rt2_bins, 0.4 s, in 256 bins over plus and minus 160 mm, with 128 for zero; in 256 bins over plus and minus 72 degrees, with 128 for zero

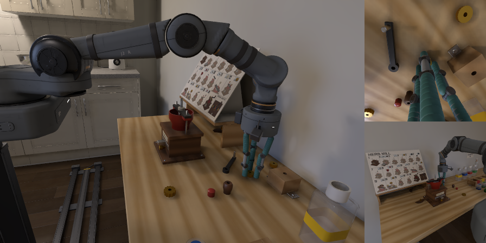R 687 -194 19, 0 0 -100, 100 -1 0, 23. Base. Camera 303 -634 381, 31 88 -36, 95 -31 4

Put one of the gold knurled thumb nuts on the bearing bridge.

0 119 144 175 128 128 139 255 128 128 128
